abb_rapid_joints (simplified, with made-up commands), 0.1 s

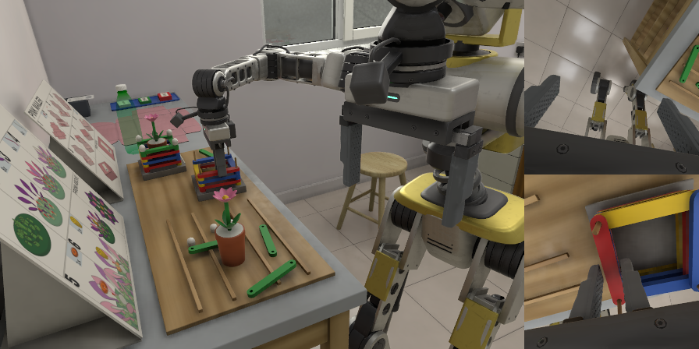R joints 110 89 -108 116 -88 92 49, 340 -407 967, 0 0 -100, -37 -93 0, 21. L joints 129 30 -109 87 -57 95 -127, 447 140 1152, 0 0 -100, 0 -100 0, 110. Torso joints 409. Base. Camera 770 339 1355, -54 -72 -43, -78 62 -7
T_ROB_R: MoveAbsJ [110.2,89.1,-107.8,115.8,-88.4,92.1,48.6], v10, fine, tool0;
T_ROB_R: g_MoveTo 21.4;
T_ROB_L: MoveAbsJ [129.4,30.5,-108.8,87.4,-56.9,94.7,-127.4], v10, fine, tool0;
T_ROB_L: g_MoveTo 110.0;
Set_torso [409.1];
Set_base [0.0,0.0,0.0];

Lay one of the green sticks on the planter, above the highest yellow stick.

T_ROB_R: MoveAbsJ [110.5,89.3,-107.4,115.7,-88.2,92.8,48.6], v20, fine, tool0;
T_ROB_R: g_MoveTo 29.4;
Set_base [-0.1,0.0,0.0];
